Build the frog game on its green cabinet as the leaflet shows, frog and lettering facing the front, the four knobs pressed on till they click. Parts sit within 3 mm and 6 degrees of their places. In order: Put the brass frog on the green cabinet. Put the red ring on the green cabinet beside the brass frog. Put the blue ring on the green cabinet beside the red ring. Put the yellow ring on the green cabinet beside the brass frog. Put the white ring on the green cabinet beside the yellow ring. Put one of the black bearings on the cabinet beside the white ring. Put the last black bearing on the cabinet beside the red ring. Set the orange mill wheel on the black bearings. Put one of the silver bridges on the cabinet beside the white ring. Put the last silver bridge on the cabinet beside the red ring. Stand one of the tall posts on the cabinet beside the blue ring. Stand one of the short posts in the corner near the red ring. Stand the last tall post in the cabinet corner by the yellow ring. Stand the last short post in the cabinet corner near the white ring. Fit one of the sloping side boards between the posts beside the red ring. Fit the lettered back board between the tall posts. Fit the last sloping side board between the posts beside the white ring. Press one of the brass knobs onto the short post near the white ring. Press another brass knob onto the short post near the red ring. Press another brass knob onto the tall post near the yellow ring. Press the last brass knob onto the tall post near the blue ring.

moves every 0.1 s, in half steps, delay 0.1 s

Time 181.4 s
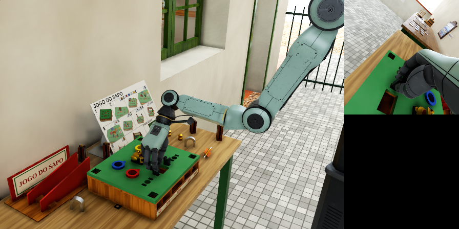C525 R492679518499600498447497415008t519544648i530571650m508571650r486552568e581619509

hold
R500502500
hold
hold
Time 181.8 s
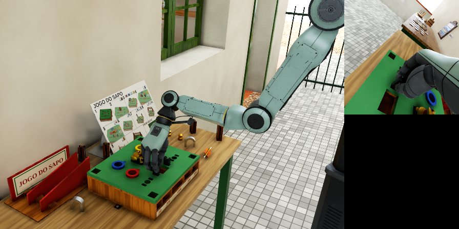C525 R492679518498600498447497415008t519544648i530571650m508571650r486552568e581619509

R501502502
R500502504
R498504504
R498508504
R498512501
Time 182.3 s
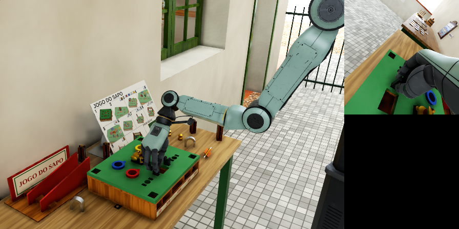C525 R492679518499600498447497415008t519544648i530571650m508571650r486552568e581619509

R500512500
R500512500
R500514500
R500512500
